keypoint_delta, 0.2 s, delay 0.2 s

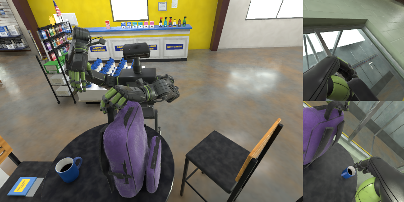R -321 348 650, 0 100 0, -3 0 -100, 96, tips 15 -12 123, 21 106 124, 4 106 125, -13 107 122, -28 104 102. L -165 318 397, -70 49 -52, 39 87 29, 0, tips 16 -47 118, 23 -55 123, 5 -52 121, -10 -40 62, -21 -39 56. Camera 744, -2 58 81, 100 4 0

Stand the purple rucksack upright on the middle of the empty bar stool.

R499500500501500500501500500 L506487504509519505490475492t499526508i501494503m501491504r500500504l500500504
